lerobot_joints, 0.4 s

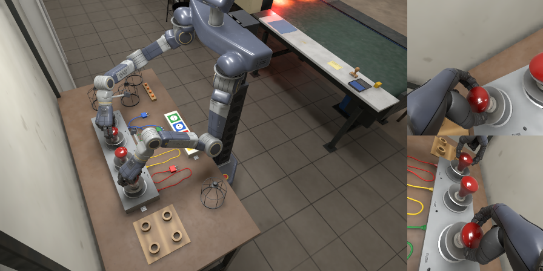R joints 18 59 -63 69 65 -66 -24, 575 1 142, 0 0 -100, 47 88 0, 51, tips 14 14 124, 24 80 125, 6 80 125, -10 40 61, -21 40 55. L joints 37 36 -36 90 14 -82 14, 574 291 140, -1 0 -100, -98 -17 1, 51, tips 16 -13 124, 23 -80 125, 6 -79 125, -10 -40 61, -21 -39 56. Torso joints 626. Base. Camera 610 877 1117, -34 -52 -78, -88 48 6
{"right_j1.pos": 18.1, "right_j2.pos": 59.2, "right_j3.pos": -63.1, "right_j4.pos": 68.8, "right_j5.pos": 65.4, "right_j6.pos": -65.9, "right_j7.pos": -24.0, "right_grip.pos": 53, "right_thumb_x.pos": 14.4, "right_thumb_y.pos": 13.9, "right_thumb_z.pos": 124.2, "right_index_x.pos": 23.7, "right_index_y.pos": 79.6, "right_index_z.pos": 125.3, "right_middle_x.pos": 6.0, "right_middle_y.pos": 80.2, "right_middle_z.pos": 125.0, "right_ring_x.pos": -9.7, "right_ring_y.pos": 40.3, "right_ring_z.pos": 60.9, "right_little_x.pos": -20.9, "right_little_y.pos": 40.2, "right_little_z.pos": 54.8, "left_j1.pos": 36.8, "left_j2.pos": 35.7, "left_j3.pos": -36.4, "left_j4.pos": 89.7, "left_j5.pos": 13.8, "left_j6.pos": -82.0, "left_j7.pos": 13.6, "left_grip.pos": 53, "left_thumb_x.pos": 15.6, "left_thumb_y.pos": -13.3, "left_thumb_z.pos": 124.3, "left_index_x.pos": 23.5, "left_index_y.pos": -79.8, "left_index_z.pos": 125.3, "left_middle_x.pos": 6.4, "left_middle_y.pos": -79.3, "left_middle_z.pos": 125.1, "left_ring_x.pos": -9.9, "left_ring_y.pos": -40.4, "left_ring_z.pos": 61.4, "left_little_x.pos": -20.7, "left_little_y.pos": -39.2, "left_little_z.pos": 55.9, "t1.pos": 626.5, "forward.pos": 0.0, "left.pos": 0.0, "turn_left.pos": 0.0}

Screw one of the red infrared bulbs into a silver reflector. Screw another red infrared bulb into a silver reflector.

{"right_j1.pos": 15.2, "right_j2.pos": 55.0, "right_j3.pos": -66.4, "right_j4.pos": 81.0, "right_j5.pos": 29.3, "right_j6.pos": -72.9, "right_j7.pos": 35.8, "right_grip.pos": 38, "right_thumb_x.pos": 15.9, "right_thumb_y.pos": 30.7, "right_thumb_z.pos": 121.4, "right_index_x.pos": 22.7, "right_index_y.pos": 69.4, "right_index_z.pos": 124.2, "right_middle_x.pos": 5.7, "right_middle_y.pos": 69.8, "right_middle_z.pos": 123.0, "right_ring_x.pos": -9.6, "right_ring_y.pos": 41.3, "right_ring_z.pos": 57.0, "right_little_x.pos": -21.2, "right_little_y.pos": 41.1, "right_little_z.pos": 52.0, "left_j1.pos": 42.6, "left_j2.pos": 43.6, "left_j3.pos": -35.5, "left_j4.pos": 77.1, "left_j5.pos": 47.6, "left_j6.pos": -82.8, "left_j7.pos": -35.4, "left_grip.pos": 38, "left_thumb_x.pos": 15.6, "left_thumb_y.pos": -30.4, "left_thumb_z.pos": 122.3, "left_index_x.pos": 22.5, "left_index_y.pos": -70.2, "left_index_z.pos": 124.2, "left_middle_x.pos": 6.4, "left_middle_y.pos": -69.8, "left_middle_z.pos": 123.2, "left_ring_x.pos": -9.8, "left_ring_y.pos": -41.4, "left_ring_z.pos": 56.9, "left_little_x.pos": -20.6, "left_little_y.pos": -39.7, "left_little_z.pos": 53.0, "t1.pos": 627.1, "forward.pos": 0.0, "left.pos": 0.0, "turn_left.pos": 0.0}
